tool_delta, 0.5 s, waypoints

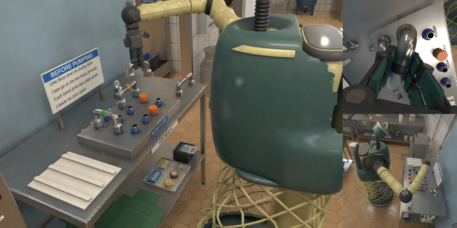R -196 504 1332, 0 100 0, 41 0 -91, 27. Base. Camera 750, -3 51 86, 100 6 0

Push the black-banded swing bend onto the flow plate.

R430686498499500439489 B500500500
